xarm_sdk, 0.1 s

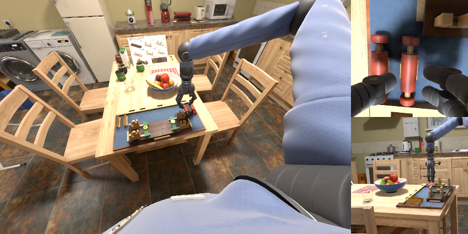R 713 -251 93, 0 -5 -100, 0 100 -5, 33, tips 0 -29 176, 15 27 178, -15 27 178. Base. Camera 132 -25 670, 63 -16 -76, -25 -97 0
arm.set_servo_cartesian([712.5, -251.3, 92.5, -176.9, 0.0, -179.8])
arm.set_gripper_position(186)
arm.move_thumb(0.0, -28.6, 176.4)
arm.move_index(15.2, 26.9, 178.0)
arm.move_middle(-15.2, 27.4, 178.0)
base.move(0.0, 0.0, 0.0)

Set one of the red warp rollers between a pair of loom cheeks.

arm.set_servo_cartesian([714.2, -252.3, 85.3, -176.9, 0.1, -179.8])
arm.set_gripper_position(185)
arm.move_thumb(0.0, -28.1, 176.4)
arm.move_index(15.2, 26.8, 178.4)
arm.move_middle(-15.2, 27.6, 177.9)
